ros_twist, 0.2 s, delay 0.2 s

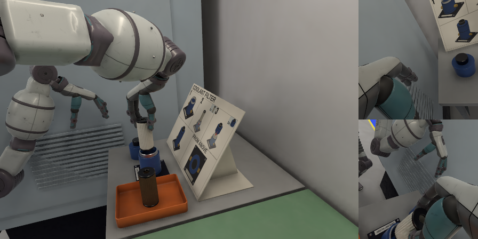R 713 -385 198, 0 0 -100, -14 99 0, 38, tips 22 28 153, 30 88 155, 6 85 155. L 642 -73 161, 0 0 -100, -100 0 0, 119, tips 21 14 152, 30 -130 154, 6 -130 154. Base. Camera 332 -1001 481, 62 70 -36, 73 -68 -7

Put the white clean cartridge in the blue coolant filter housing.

right_twist: {linear: {x: 0.000, y: 0.001, z: -0.093}, angular: {x: 0.00, y: 0.00, z: 0.00}}
right_gripper: {position: 0.023}
right_thumb: {thumb_x: 0.000, thumb_y: 0.000, thumb_z: 0.000}
right_index: {index_x: 0.000, index_y: 0.000, index_z: 0.000}
right_middle: {middle_x: 0.000, middle_y: 0.000, middle_z: 0.000}
left_twist: {linear: {x: 0.000, y: 0.000, z: 0.000}, angular: {x: 0.00, y: 0.00, z: 0.00}}
left_gripper: {position: 0.119}
left_thumb: {thumb_x: 0.000, thumb_y: 0.000, thumb_z: 0.000}
left_index: {index_x: 0.000, index_y: 0.000, index_z: 0.000}
left_middle: {middle_x: 0.000, middle_y: 0.000, middle_z: 0.000}
cmd_vel: {linear: {x: 0.000, y: 0.000}, angular: {z: 0.00}}
